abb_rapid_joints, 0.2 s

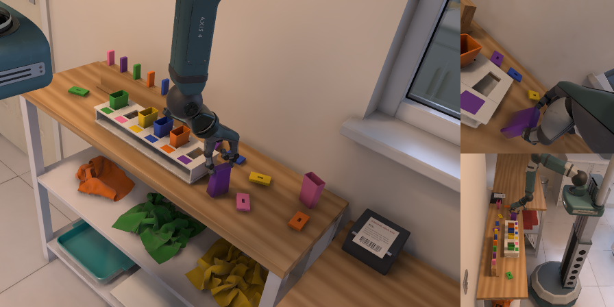R joints 23 70 111 -41 -14, 504 -185 89, 0 -16 -99, 98 -22 3, 27, tips 15 17 124, 15 74 125, 7 44 71. Torso joints 936. Camera -194 -680 737, 67 46 -58, 64 -75 15
MoveAbsJ [23.4,70.2,111.3,-41.1,-13.8], vmax, fine, tool0;
g_MoveTo 27.3;
Set_thumb [15.3,16.8,124.3];
Set_index [15.4,74.5,125.4];
Set_middle [6.5,43.6,70.8];
Set_torso [935.8];

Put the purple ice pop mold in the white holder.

MoveAbsJ [26.1,67.4,109.9,-37.3,-5.0], vmax, fine, tool0;
g_MoveTo 12.3;
Set_thumb [15.3,23.9,123.3];
Set_index [16.0,67.5,124.7];
Set_middle [6.5,43.6,68.5];
